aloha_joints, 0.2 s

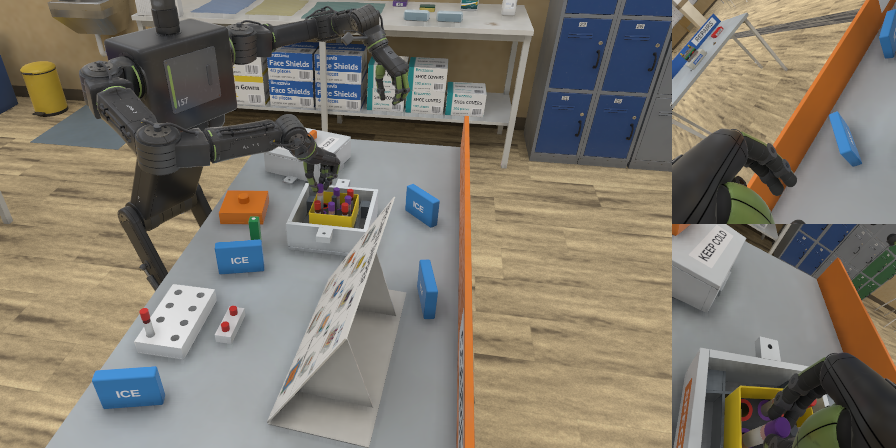R joints 81 16 -91 85 95 -51 -23, 461 88 143, 1 0 -100, 4 100 0, 10, tips 16 33 124, 23 58 125, 6 58 125, -10 43 56, -22 42 51. L joints 84 81 -67 111 76 -74 31, 468 390 296, 0 0 -100, -100 0 0, 30, tips 15 -24 125, 23 -69 126, 6 -69 125, -10 -40 66, -22 -39 59. Torso joints 473. Base. Camera 1288 -823 865, -53 63 -57, 77 64 -1
[1.462, 1.412, -1.172, 1.942, 1.333, -1.289, 0.537, 0.31, 0.015, -0.024, 0.125, 0.023, -0.069, 0.126, 0.006, -0.069, 0.125, -0.010, -0.040, 0.066, -0.022, -0.039, 0.059, 1.419, 0.275, -1.589, 1.485, 1.659, -0.886, -0.405, 0.11, 0.016, 0.033, 0.124, 0.023, 0.058, 0.125, 0.006, 0.058, 0.125, -0.010, 0.043, 0.056, -0.022, 0.042, 0.051, 0.473, 0.000, 0.000, 0.000]

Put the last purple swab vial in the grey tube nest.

[1.462, 1.411, -1.172, 1.942, 1.333, -1.289, 0.537, 0.32, 0.015, -0.024, 0.125, 0.023, -0.069, 0.126, 0.006, -0.069, 0.125, -0.010, -0.040, 0.066, -0.022, -0.039, 0.059, 1.388, 0.279, -1.596, 1.484, 1.632, -0.851, -0.417, 0.00, 0.015, 0.041, 0.122, 0.023, 0.055, 0.124, 0.006, 0.054, 0.124, -0.011, 0.043, 0.056, -0.022, 0.042, 0.051, 0.473, 0.000, 0.000, 0.000]
